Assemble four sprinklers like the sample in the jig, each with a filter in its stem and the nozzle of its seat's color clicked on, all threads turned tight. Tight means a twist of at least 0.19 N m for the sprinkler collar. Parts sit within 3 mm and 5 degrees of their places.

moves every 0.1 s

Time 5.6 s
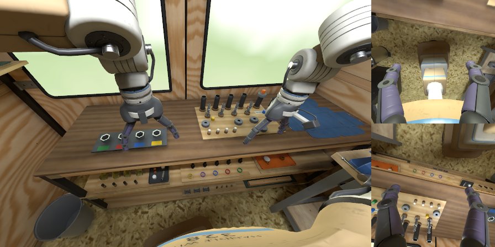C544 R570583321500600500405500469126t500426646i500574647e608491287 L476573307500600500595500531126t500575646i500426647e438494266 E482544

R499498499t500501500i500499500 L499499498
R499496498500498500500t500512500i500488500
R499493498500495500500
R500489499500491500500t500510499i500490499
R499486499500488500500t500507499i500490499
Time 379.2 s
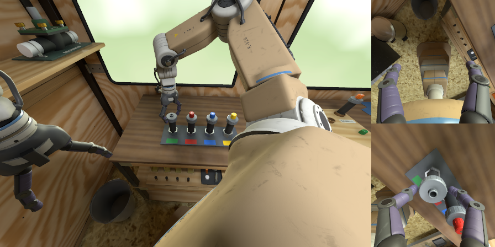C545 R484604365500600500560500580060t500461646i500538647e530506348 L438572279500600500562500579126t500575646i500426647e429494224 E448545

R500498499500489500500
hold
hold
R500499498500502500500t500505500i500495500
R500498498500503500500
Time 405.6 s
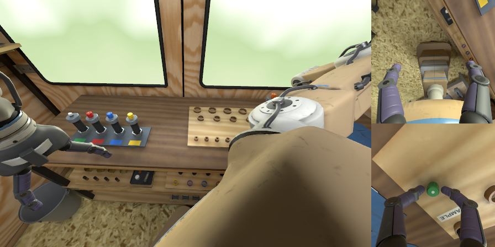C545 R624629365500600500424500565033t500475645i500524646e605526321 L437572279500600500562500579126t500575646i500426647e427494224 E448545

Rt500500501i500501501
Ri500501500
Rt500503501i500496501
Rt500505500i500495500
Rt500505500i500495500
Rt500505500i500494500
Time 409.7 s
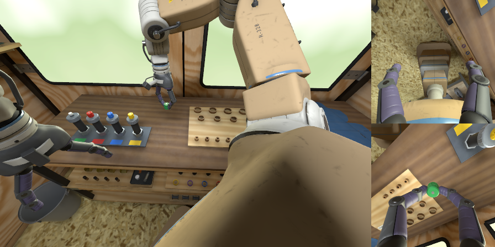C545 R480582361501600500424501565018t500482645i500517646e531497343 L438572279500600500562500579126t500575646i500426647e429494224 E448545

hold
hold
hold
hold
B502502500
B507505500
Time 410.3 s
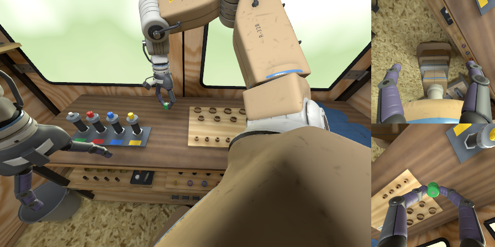C545 R480582361500600500424500565018t500482645i500517646e530497343 L438572279500600500562500579126t500575646i500426647e428494224 E448545

B512509500
B517512500
B522516500
B526520500
B530523500
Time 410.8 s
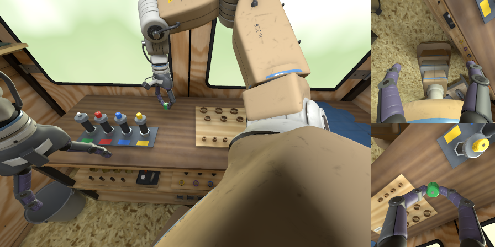C545 R479582361500600500424500565018t500482645i500517646e530497343 L438573279500600500562500579126t500575646i500426647e428494224 E448545

B534526500
B537528500
B541530501
B543532501
B547535500
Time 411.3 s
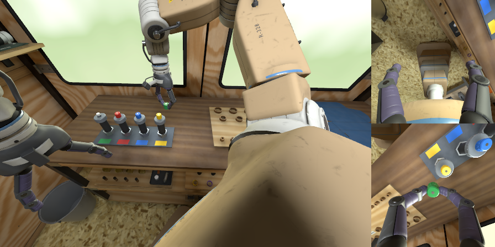C545 R480582361500600500424500565018t500482645i500517646e530497343 L438572279500600500562500579126t500575646i500426647e428494224 E448545

B548537500
B548536501
B548536501
B549537500
B548537500
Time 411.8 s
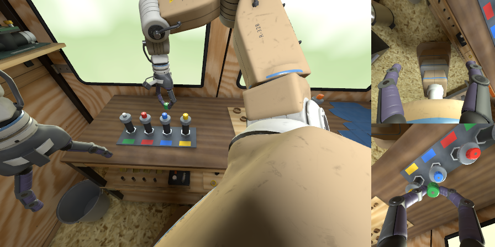C545 R480582361500600500424500565018t500482645i500517646e530497343 L438572279500600500562500579126t500575646i500426647e428494224 E448545

B546535500
B546534500
B544533500
B541531501
B538528501
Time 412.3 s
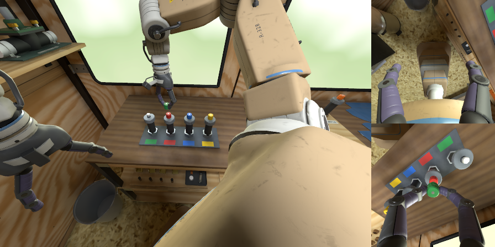C545 R480582361500600500424500565018t500482645i500517646e531497343 L438573279500600500562500579126t500575646i500426647e429494224 E448545

B534525500
B530523500
B526520500
B521516500
B516512500
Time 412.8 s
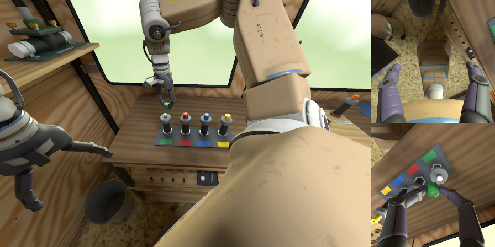C545 R480582361500600500424500565018t500482645i500517646e532497343 L438572279500600500562500579126t500575646i500426647e429494224 E448545

B511508500
B506504500
hold
hold
hold
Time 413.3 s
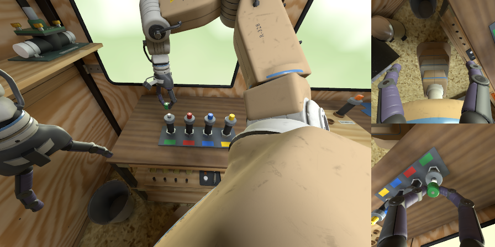C545 R480582361500600500424500565018t500482645i500517646e531497343 L438572279500600500562500579126t500575646i500426647e429494224 E448545

hold
hold
hold
hold
R500505499
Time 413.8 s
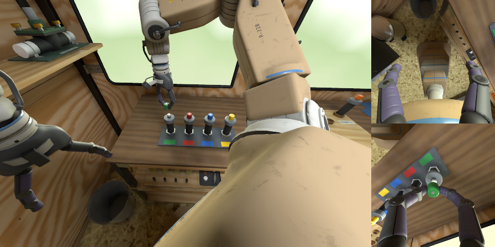C545 R480582361500600500424500565018t500482645i500517646e531497343 L438572279500600500562500579126t500575646i500426647e429494224 E448545

R499511500
R500508500
R500502499
hold
hold
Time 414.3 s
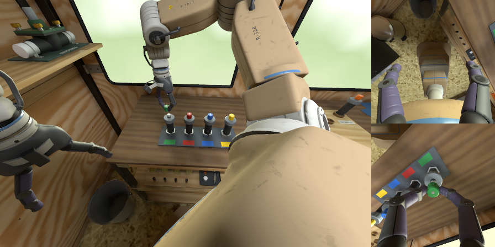C545 R480586362500600500424500565018t500482645i500517646e530499344 L438572279500600500562500579126t500575646i500426647e429494224 E448545

R502507501499500500500
R503515503
R503518503
R502516502499500500500
R501513500
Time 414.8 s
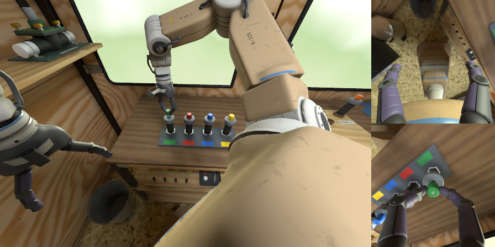C545 R480594363501600498424502565018t500482645i500517646e529503346 L438572279500600500562500579126t500575646i500426647e429494224 E448545

R501509499
R501504498
hold
hold
Rt500512495i500484494
R500499499t500504499i500495499
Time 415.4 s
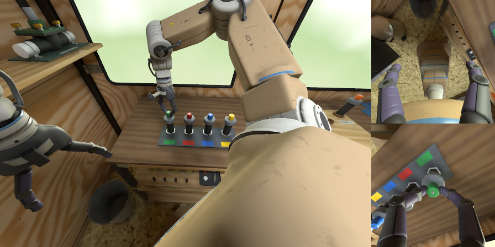C545 R481596363501600498424502565018t500482645i500517646e529504347 L438572279500600500562500579126t500575646i500426647e429494224 E448545

Rt500499500i500501500
Rt500497500i500503500
Rt500495500i500504500
Rt500494500i500506500
Rt500496500
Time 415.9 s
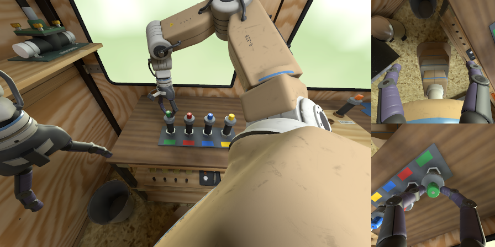C545 R481596363501600498424502565030t500476646i500523646e529505347 L438572279500600500562500579126t500575646i500426647e429494224 E448545

Ri500503500
R500497498
R500492498
R501486498501500500500
R501483498
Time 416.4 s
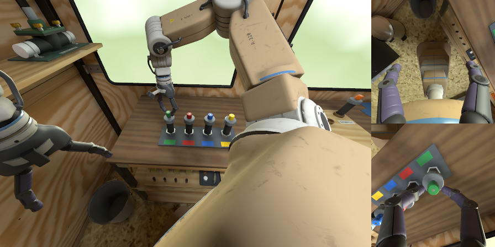C545 R481593363501600499424501565033t500475646i500524646e530503347 L438572279500600500562500579126t500575646i500426647e429494224 E448545

R501485498501500501500
R500490499
hold
R500498498
hold
Rt500504500i500495500
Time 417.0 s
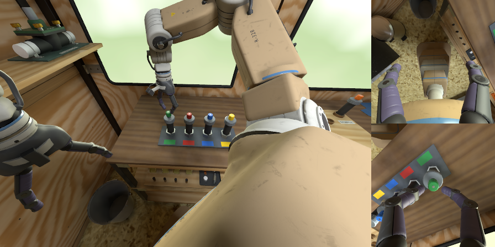C545 R481590363500600499424500565033t500475646i500524646e531501346 L438572279500600500562500579126t500575646i500426647e429494224 E448545

hold
Rt500504500
Rt500504500i500495500
Rt500504500i500495500
Rt500504500i500495500
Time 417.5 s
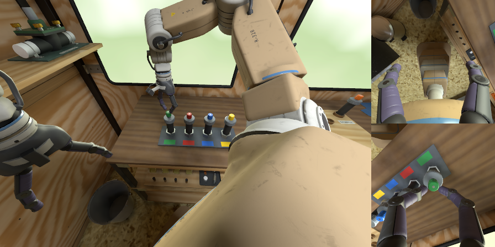C545 R481590363500600499424500565020t500481646i500518647e531501346 L438572279500600500562500579126t500575646i500426647e429494224 E448545

Rt500504500i500495500
Rt500504500i500495500
Rt500504500i500495500
Rt500504500i500495500
Rt500504500i500495500
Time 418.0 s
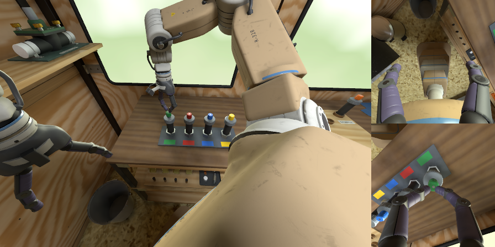C545 R481590363500600499424500565006t500487646i500511647e531501346 L438572279500600500562500579126t500575646i500426647e429494224 E448545

Rt500504500i500495500
Rt500504500i500495500
Rt500504500
Rt500504501
R500501498t500506497i500490495
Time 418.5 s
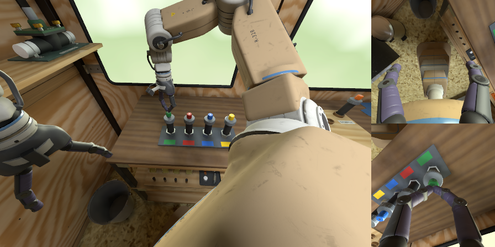C545 R481590363500600499424500565000t500493647i500507647e531501346 L438572279500600500562500579126t500575646i500426647e429494224 E448545

R500503498501500499500t500504498i500492497
R501503499
R501503499t500508497i500488495
R501504499t500517491i500475485
R502506499t500526484i500464474
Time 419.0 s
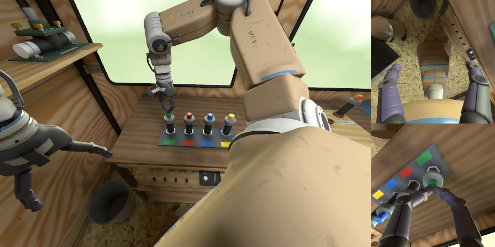C545 R480591363500600500424500564000t500493646i500504646e530502346 L438572279500600500562500579126t500575646i500426647e429494224 E448545

R502508499i500464474
R502510499
R502511499i500465475
R502510499
hold
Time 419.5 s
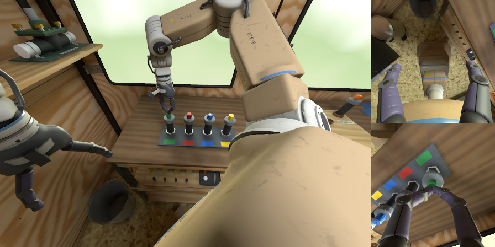C545 R480593364500600501424500565000t500494645i500504645e530503347 L438573280500600500562500579126t500575646i500426647e429494225 E448545

hold
R502505499
R502500498
R501496498
R501492498
hold
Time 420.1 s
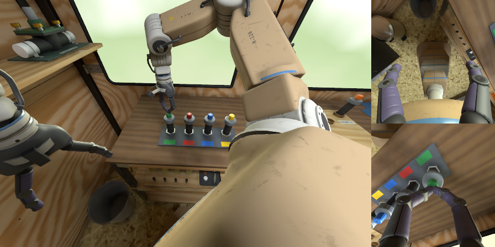C545 R481592363501600500424501565000t500494645i500504646e530502346 L438572279500600500562500579126t500575646i500426647e429494224 E448545

R501495497
hold
hold
Rt500524486
Rt500514491i500476484
Rt500495498i500501496
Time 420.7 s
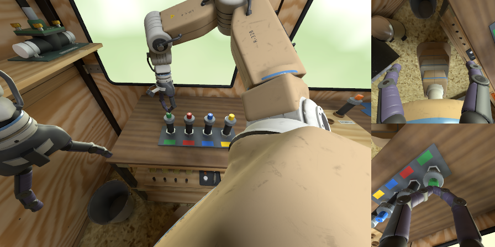C545 R481591363501600500424500565000t500493645i500504645e530502346 L438572279500600500562500579126t500575646i500426647e429494224 E448545

Rt500481501i500520501
Rt500481501i500523502
Ri500519503
Rt500495500
Ri500503500
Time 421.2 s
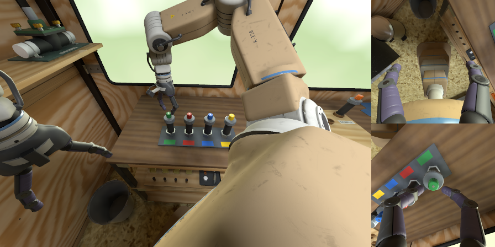C545 R481591363501600500424500565035t500474645i500526647e530502346 L438572279500600500562500579126t500575646i500426647e429494224 E448545

hold
hold
R500505499t500501501i500499500
R500511499
R500513499500500501500
R500512499
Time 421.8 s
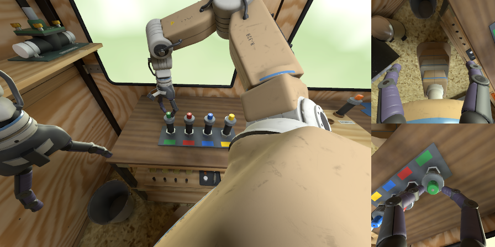C545 R481596363500600500424500564033t500475646i500525647e530504347 L438572279500600500562500579126t500575646i500426647e429494224 E448545

R501507499
hold
hold
hold
Rt500506500i500495500
hold
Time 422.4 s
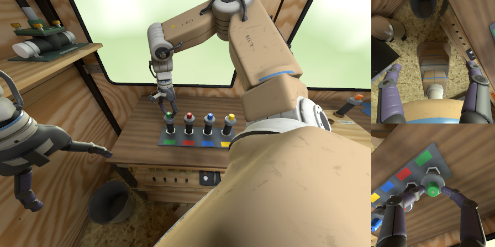C545 R481597363500600500424500564028t500478646i500523647e530505348 L438572279500600500562500579126t500575646i500426647e429494224 E448545

Rt500506500i500495500
R500498498t500506500i500495500
Rt500506500i500495500
Rt500502499i500498499
Rt500509496i500486495
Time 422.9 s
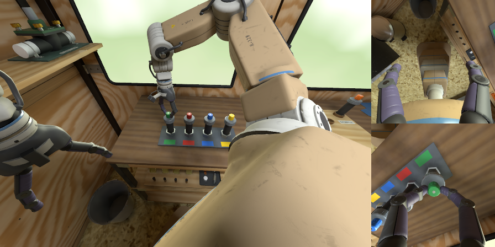C545 R481597363500600500424500564021t500482647i500520647e530505348 L438572279500600500562500579126t500575646i500426647e429494224 E448545

Rt500517492i500475489
Rt500522489i500468484
Rt500521490
R500496499t500521490
R500491499
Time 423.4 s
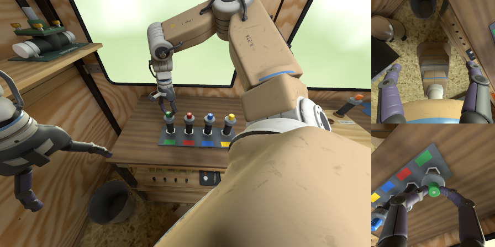C545 R481596363500600500424500564017t500484646i500518646e530505348 L438572279500600500562500579126t500575646i500426647e429494224 E448545

R500487498
R501486498
R501489498
hold
hold
R500498499
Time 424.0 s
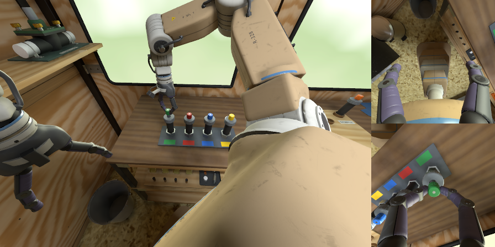C545 R481592363500600500424500564017t500484646i500518646e531502346 L438572279500600500562500579126t500575646i500426647e429494224 E448545

hold
hold
R501499498
R501503498
R501508497
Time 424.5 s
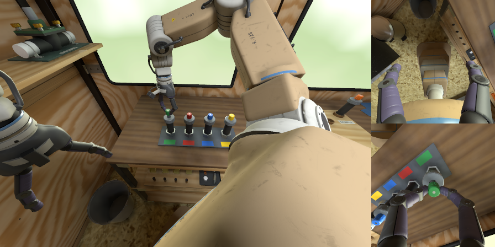C545 R481594363500600500424500564017t500484646i500518646e530503347 L438572279500600500562500579126t500575646i500426647e429494224 E448545

R501511497
R501510498
hold
R501501498
hold
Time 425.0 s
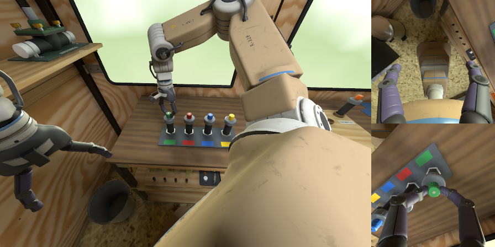C545 R481597363500600500424500565017t500484646i500518646e530505348 L438572279500600500562500579126t500575646i500426647e429494224 E448545

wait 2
R500498499t500516493i500476489
Rt500505498i500491497
R500497499t500499500i500501500
R500495499t500497500i500503500
R501488498t500496500i500505500
R501479498t500482500i500517500
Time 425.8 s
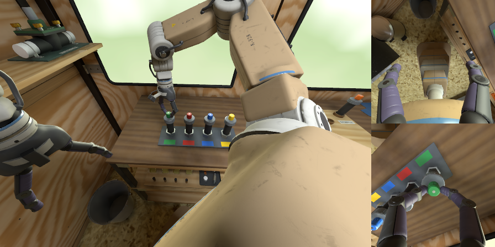C545 R481596363500600500424500564024t500480646i500521646e530504347 L438572279500600500562500579126t500575646i500426647e429494224 E448545

R501467497t500480500i500518500
R503460495t500485500i500513500
R508460488
R513465482t500499500
R514473481
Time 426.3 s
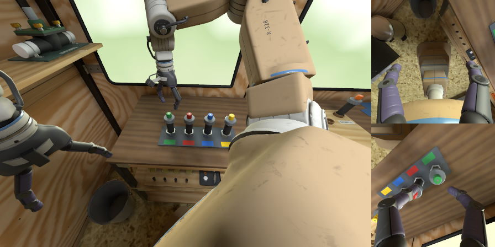C545 R484578359499600500424499564059t500461646i500538647e536495342 L438572279500600500562500579126t500575646i500426647e429494224 E448545

R512483483
R507492490
hold
hold
hold
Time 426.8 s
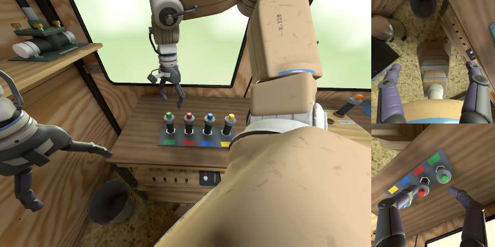C545 R487574355500600500424500564060t500461646i500538647e540492341 L438573279500600500562500579126t500575646i500426647e429494224 E448545

hold
hold
hold
hold
hold
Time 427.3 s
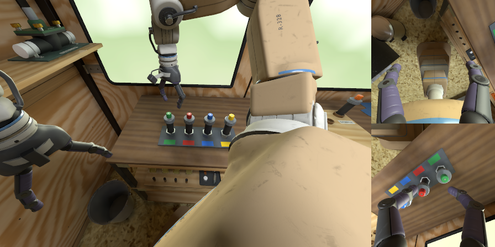C545 R487574355500600500424500564060t500461646i500538647e540492341 L438572279500600500562500579126t500575646i500426647e429494224 E448545

hold
hold
hold
hold
hold
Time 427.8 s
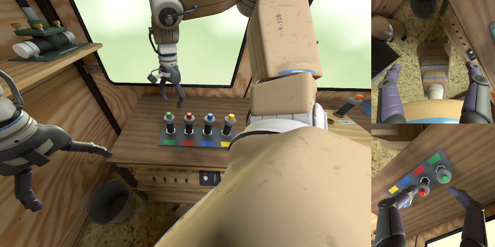C545 R487574355500600500424500564060t500461646i500538647e540492341 L438572279500600500562500579126t500575646i500426647e429494224 E448545

done
